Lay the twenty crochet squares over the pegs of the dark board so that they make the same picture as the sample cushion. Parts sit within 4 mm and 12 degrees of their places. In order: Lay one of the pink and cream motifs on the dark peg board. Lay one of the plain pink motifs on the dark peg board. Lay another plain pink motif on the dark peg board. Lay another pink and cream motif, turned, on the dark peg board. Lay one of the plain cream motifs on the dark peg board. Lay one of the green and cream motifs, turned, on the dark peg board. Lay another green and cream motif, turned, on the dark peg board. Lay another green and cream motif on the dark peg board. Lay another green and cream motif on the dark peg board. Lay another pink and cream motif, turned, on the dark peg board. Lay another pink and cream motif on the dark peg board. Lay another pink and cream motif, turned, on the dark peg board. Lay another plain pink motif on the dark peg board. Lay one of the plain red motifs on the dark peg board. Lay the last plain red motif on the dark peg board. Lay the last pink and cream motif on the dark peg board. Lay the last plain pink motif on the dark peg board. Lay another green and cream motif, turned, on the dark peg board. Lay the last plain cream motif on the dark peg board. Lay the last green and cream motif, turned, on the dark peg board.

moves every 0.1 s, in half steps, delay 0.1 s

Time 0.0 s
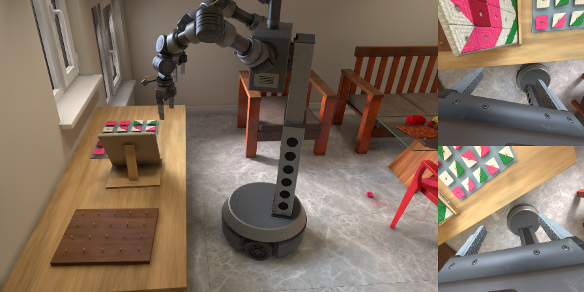C533 R446664689500600500522500598110e494574731 L443671591500600500522500598110e491571564

hold
B500500502
B500500508
B500500516
B500500525
L502500496 B500500533
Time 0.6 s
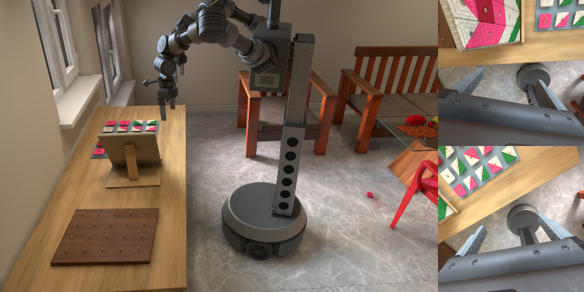C533 R446664686500600500519500598110e493574729 L445671587500600500519500598110e493571563

B500500541
R502500496 B500500547
L502500499 B500500553
B500500559
R500498500 B500500566
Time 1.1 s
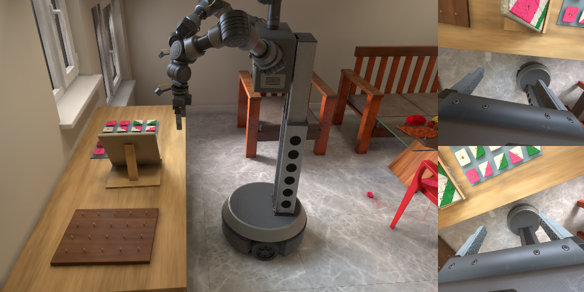C533 R448664663500600500503500600110e488574715 L463671566500600500503500600110e513571551

L503500498 B500500570
B500500576
B500500579
B500500581
R503500501 B500500583
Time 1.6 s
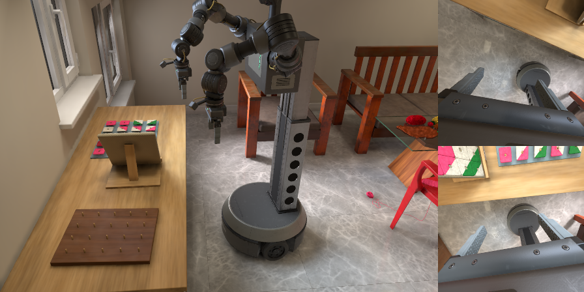C533 R458664629500600500476500597110e483574690 L500671539500600500476500597110e550571538

L501498502 B500500586
B500500586
B500500585
B500500584
B500500582
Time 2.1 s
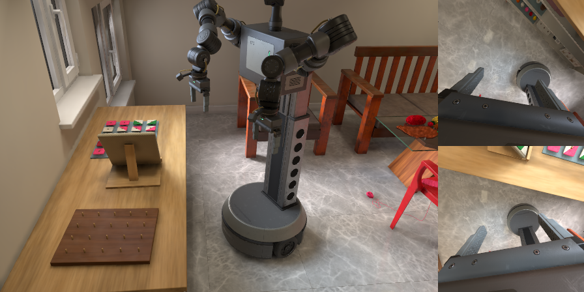C533 R481664594500600500447500585110e485574660 L548671522500600500447500585110e597571537

B500500581
B500500577
B500500573
B500500568
B500500563
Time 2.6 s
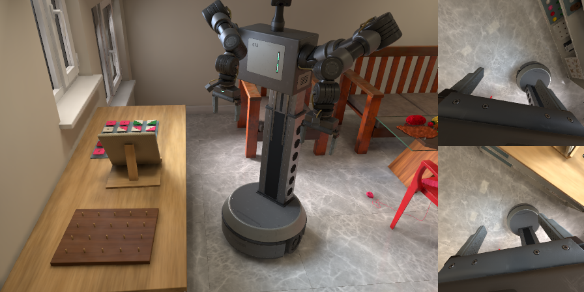C533 R510664571500600500425500566110e496574635 L595671520500600500425500566110e638571548

L497498502 B500500557
R497498502 B500500549
B500500543
B500500536
L497500499 B500500528
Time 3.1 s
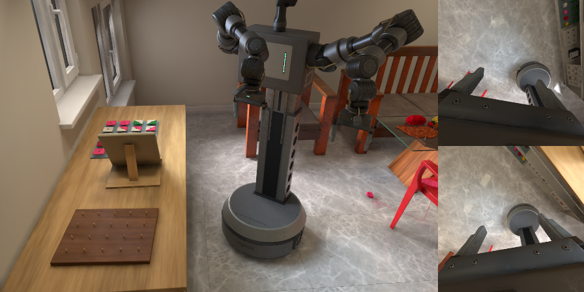C533 R532664560500600500414500551110e507574619 L625671526500600500414500551110e664571563

B500500520
B500500512
R496500500 L496498500 B501500504
B507500500
B517500499
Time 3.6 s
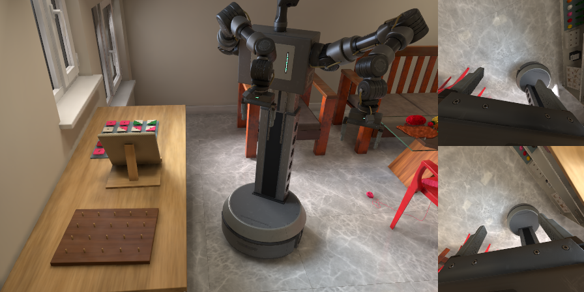C533 R539664558500600500411500547110e511574615 L633671529500600500412500547110e671571569

B529500500
B539500500
B548500500
R497504495 B556500500
B562500500
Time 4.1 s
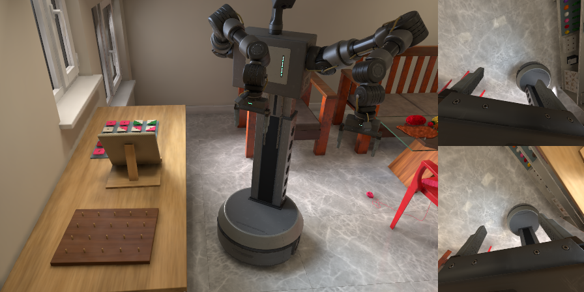C533 R530664541500600500411500547110e504574601 L624671512500600500412500547110e663571554

B566500500
B569500500
B570500500
B568500500
B564500500
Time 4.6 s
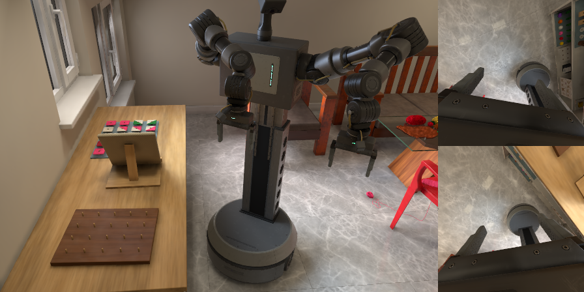C533 R513664509500600500411500547110e487574570 L607671480500600500412500547110e647571523

B560500500
B553500500
B545500500
B535500500
B525500500
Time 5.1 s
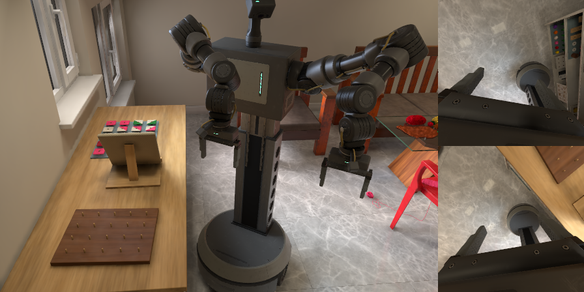C533 R499665484500600500411500547110e473574543 L594671455500600500412500547110e633571497

B514500500
hold
hold
hold
hold
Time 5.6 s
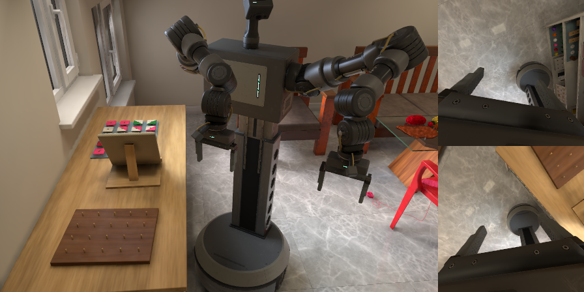C533 R498664480500600500411500546110e470574537 L592671451500600500412500547110e630571491

hold
hold
R500508500e500508500 L500508500e500508500
R501522502e500524500 L499522503e500522500
R499540503e500540500 L499538503e500540500
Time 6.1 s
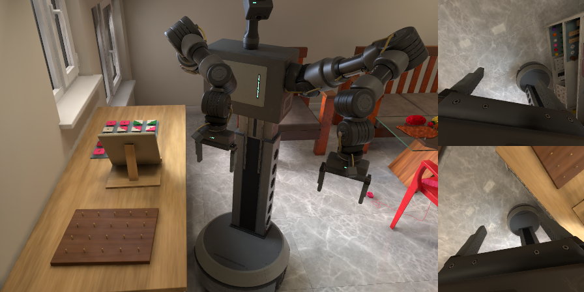C533 R497665480500600500411500547110e470574537 L592672451500600500412500547110e630571491

R500552500e499550498 L500552500e501550497
R499556498e498552497 L501558497e500552496
R499550498e499548498 L499552498e501548497
R499544503e500544500 L498544501e500544500
R499542503e501542502 L499540503e501542502
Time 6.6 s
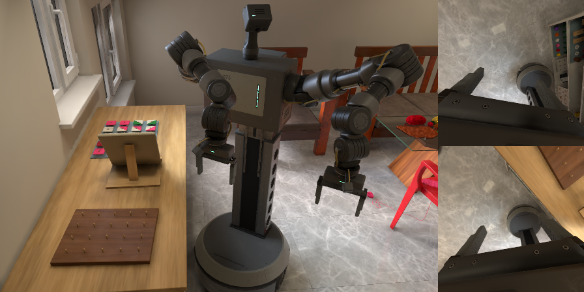C533 R497678480500600500411500547110e470586536 L592685451500600500412500547110e630583490

R501534502e502538503 L499532503e500538504
R500520500e502528503 L500520500e501528506
hold
hold
hold
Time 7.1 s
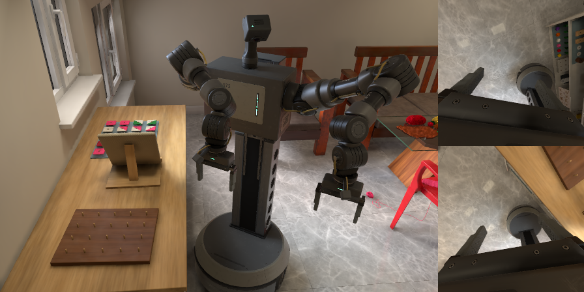C533 R498684480500600500411500547110e470594537 L592690451500600500412500547110e630591491

hold
hold
R485504502500506500460
R467504504500516500460
R439508508500528500460
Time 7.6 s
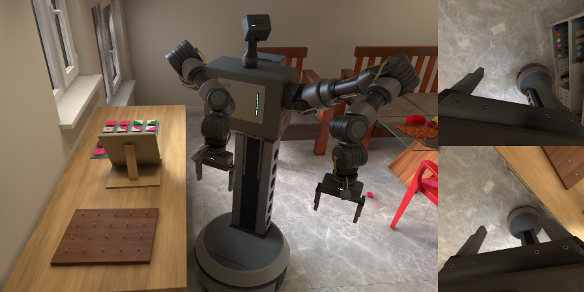C533 R496684480500600500413500549108e469594537 L592690451500600500412500547110e630591491

R416512512500538500468
R395524516500546500500
R384536518500552500500
R381548520500552500500
R385554520500550500500
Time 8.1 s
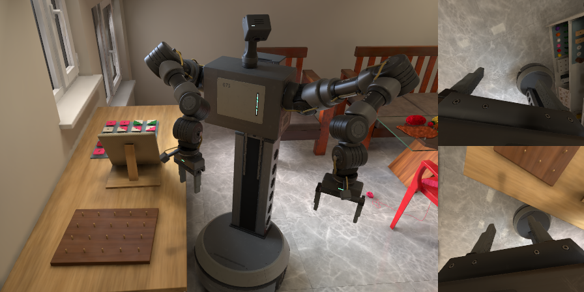C533 R472690483500600500436500577068e451596538 L592690451500600500412500547110e630591491

R386562521500548500500
R389566522500546500500
R388570525500546500500
R391568526500546500500
R390570528500544500500
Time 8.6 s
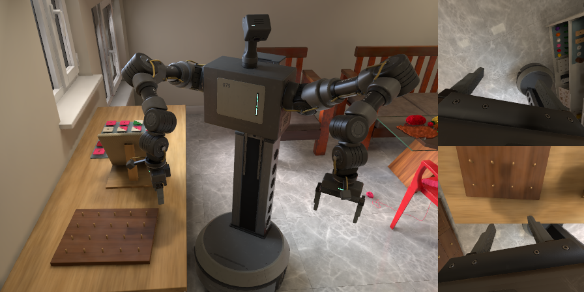C533 R444706489500600500473500596068e429606542 L592690451500600500412500547110e630591491

R390568528500542500500e426562529
R390564531500544500500e429566533
R386558536499544503500e428566540
R383550540499544503500e433558547
R383542542500544500500
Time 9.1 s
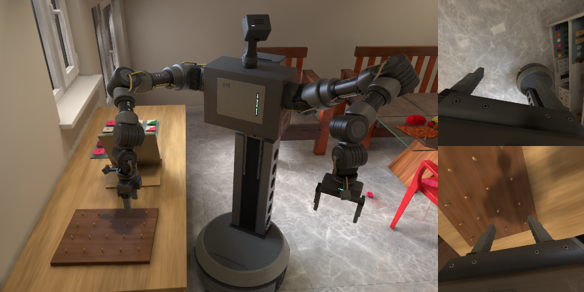C533 R416722496500600500511500599068e411622550 L592690451500600500412500547110e630591491

R381530548500544500500
R382516552500544500500
R383506559498544501500e448524561
R384502563500544500500e451522561
R388502570500542500500
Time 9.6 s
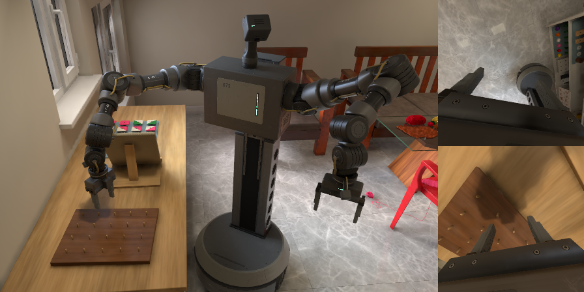C533 R386728509501600500548500588068e397630562 L592690451500600500412500547110e630591491

R391500575501540502500
R399500584501540502500
R404498593500540500500
R414500601500538500500
R422500610500538500500
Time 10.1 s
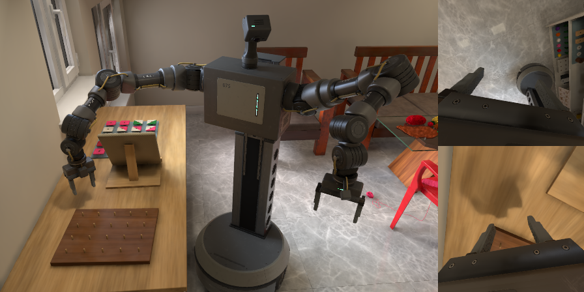C533 R360728529501600500576500566068e387633578 L592690451500600500412500547110e630591491

R436500617501536502500
R451498622500536500500
R466498627500534500500
R479500633500530500500
R494500634501530502500
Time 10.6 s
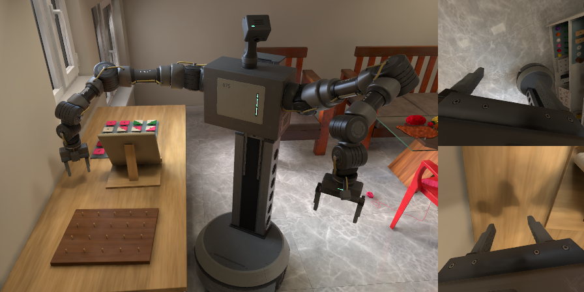C533 R347728559500600500592500539068e378634603 L592690451500600500412500547110e630591491

R505500633500532500500
R514500633500534500500
R516500631500536500500
R517500633500540500500
R516500631502542499500
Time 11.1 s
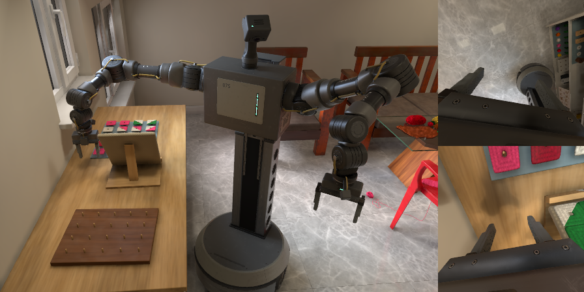C533 R348728593500600500599500511068e378636637 L592690451500600500412500547110e630591491

R518500628501542497500
R518496620500542496500
R516486594500534496500
R512476568501526494500e526504550
R507468550500520496500e518484533 Le500496500
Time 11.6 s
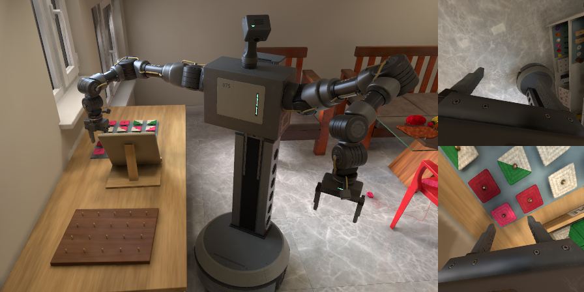C533 R352726621502600499597498477068e387643665 L592690451500600500412500547110e630591491

R506468548500518496500e517470532 Le500498500
R508464547500518496500e518464529 Le498500501
R509454544499518494500e519456526 Le498498501
R508448542497516492500e517452520
R507444541497516492500e518452522
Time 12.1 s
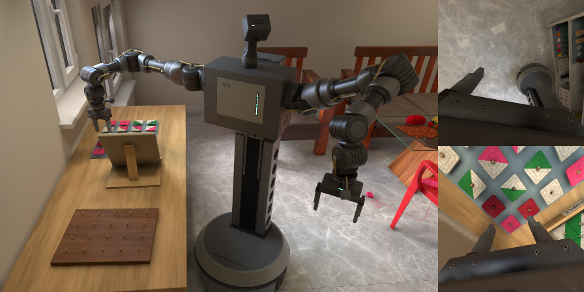C533 R354716633506600497592493462068e392636673 L592690451500600500412500547110e629590491

R507444541497518495500e522446520
R512434556495526492500e530434526
R515424578492534486500e540416527
R518414593489542486500e548400524
R516418598489546486500e551396513
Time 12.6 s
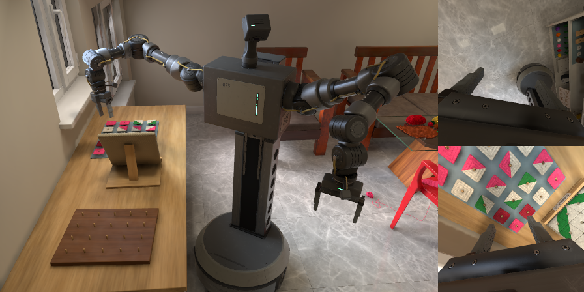C533 R356700648513599490580483443068e399620680 L592690451500600500412500547110e629590491

R517422600487548487500e548402505
R516430601488552489500e545416500
R514446598488550491500e540448508
R512464591489546493500e531482516
R509480572492538495500
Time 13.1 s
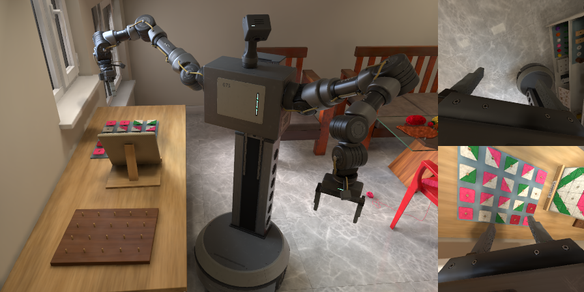C533 R360683672515595473548469418068e411599682 L592691451500600500412500547110e629590491

R506492551496528498500
R504498526497514499500
hold
hold
R500500500502500499500
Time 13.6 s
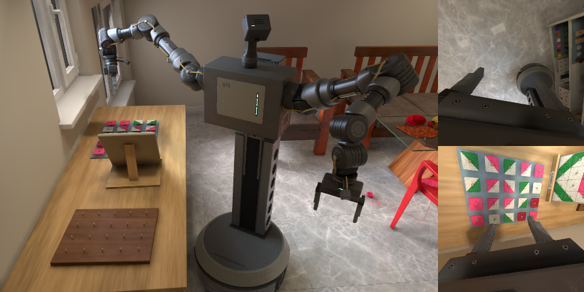C533 R361681681511594467533465412068e414599685 L592690451500600500412500547110e629590491

hold
hold
R499508498501508502500
R499516498503518501500
R500530500506530501500
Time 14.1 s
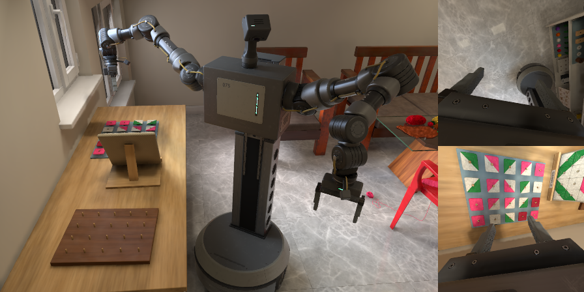C533 R360682681510594468530466411068e415600686 L591690451500600500412500547110e629590491

R499544503508542502500
R497556502510554501500
R497562502512560500500
R498566501512564500500
R499566503513566499500
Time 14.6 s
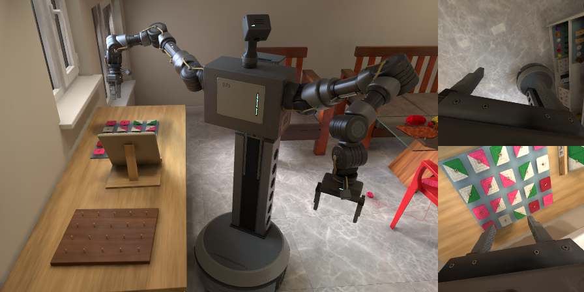C533 R360694682498597474490474404068e422610697 L592690451500600500412500547110e629590491

R501566502512566497500
R501564502511564495500e501552513
R501566502510566494500
R502566503509566492500
R505566504508566490500
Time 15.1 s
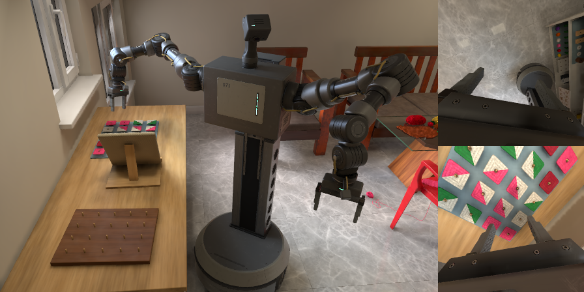C533 R360711682490599488439484423068e425624702 L592690451500600500412500547110e629590491

R506566501508564490500
R506566501508564490500
R504564500507564489500e469542484
R504556500505560490500e474540488
R504548500504552491500
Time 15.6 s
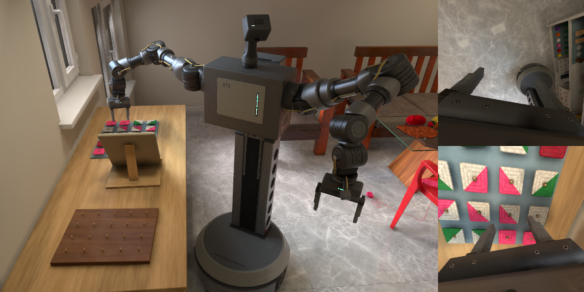C533 R361728683496600498406495467068e419634700 L592690451500600500412500547110e629590491

R504536502501538494500
R503526501500526496500
R502514499
hold
R500500500500500500500
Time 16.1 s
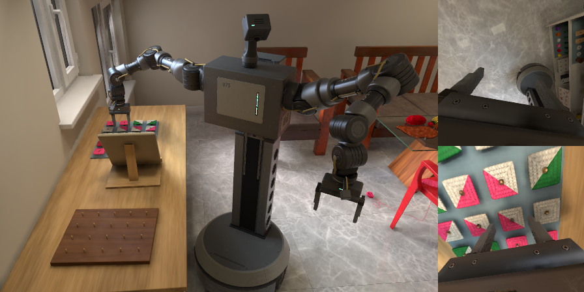C533 R362735683500600500400500491068e415639697 L592690451500600500412500547110e629590491

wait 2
R500510500
R500522500
R499524498
R499520498
R500514500
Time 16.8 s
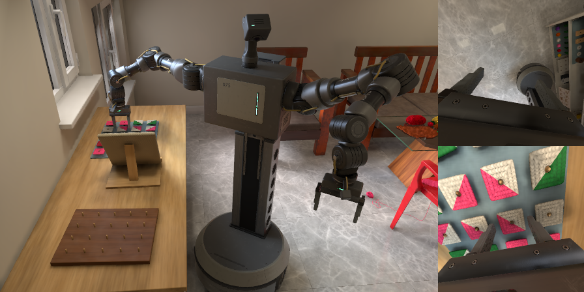C533 R362738683500600500400500491068e414641696 L592690451500600500412500547110e629590491

R501508502500500500472
hold
R500500500
hold
R500498500
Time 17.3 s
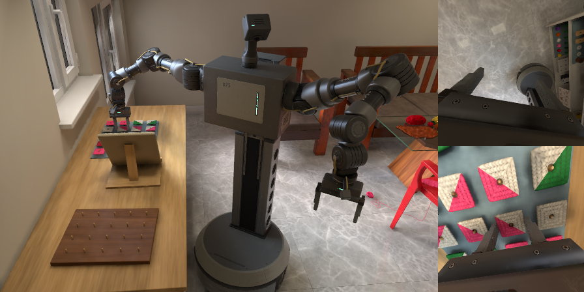C533 R362740683500600500400500491055e414641696 L592690451500600500412500547110e629590491

R500488500
R501474497
R499462487
R498458471
R491460444e482474486 Le498500501
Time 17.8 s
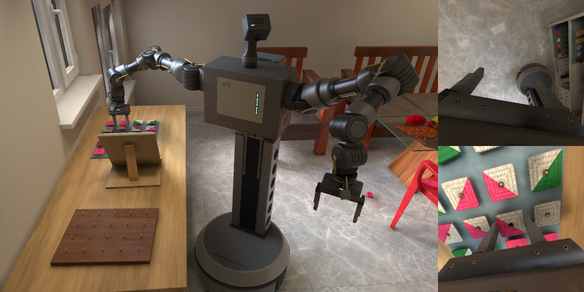C533 R361734681499600500400499491055e415639697 L592690451500600500412500547110e629590491

R488466420502502499500e466470472
R484476395e450472458
R483484379e446480451
R482492370e440496441
R483498367497502499500e438512435
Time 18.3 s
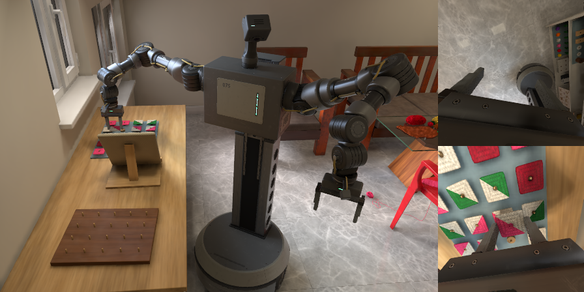C533 R358728657500600501400500492055e406633689 L592691451500600500412500547110e629590491

R480498366
R481502368
R481502368
R482500365
R482500365500502500500
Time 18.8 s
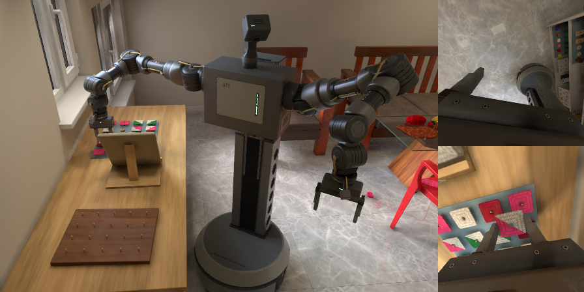C533 R354728624500600500400500493055e391637671 L592690451500600500412500547110e629590491

R480500366
R480500366e455522387
R481500368e462514382
R483500367e467502375
R485500366e475490369
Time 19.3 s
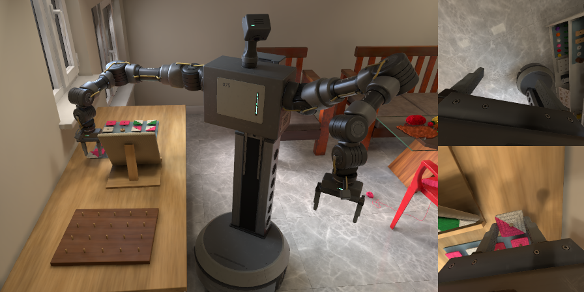C533 R350728590501600500400501494055e379643644 L591690451500600500412500547110e629590491

R487498366e485476366
R492498366500502500500e498472360
R502498367e505472360
R514498367e515484366
R524498368499500503500e525494374
